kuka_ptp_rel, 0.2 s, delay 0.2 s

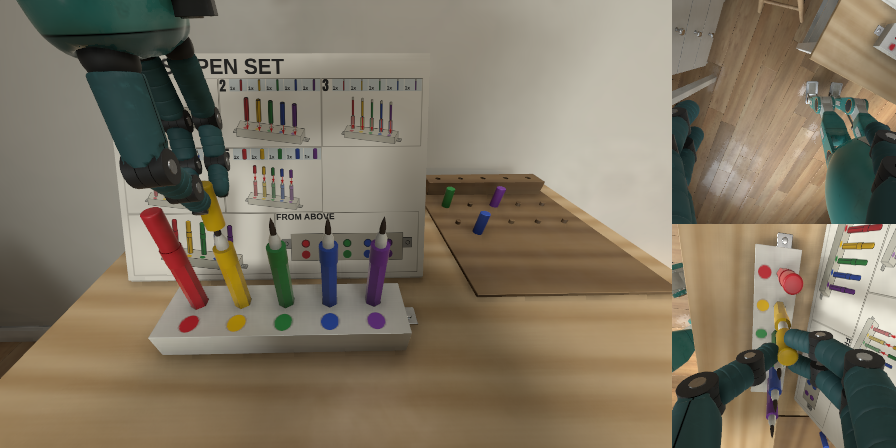R joints 88 32 -67 105 83 -98 103, 388 -7 186, 6 -5 -100, 97 -23 7, 4, tips 0 -12 145, 12 8 146, -12 10 146. L joints 6 129 22 107 -47 94 -60, 313 358 418, 0 -1 -100, 1 -100 1, 126, tips 0 75 145, 12 -74 147, -12 -74 147. Torso joints 486. Base. Head -24 37. Camera 188 -36 278, 73 -33 -60, -41 -91 0

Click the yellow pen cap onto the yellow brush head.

R: PTP_REL {A1 -1.00, A2 -0.20, A3 -0.71, A4 -0.04, A5 -1.20, A6 0.71, A7 -0.10}
R: GRIP(0.0)
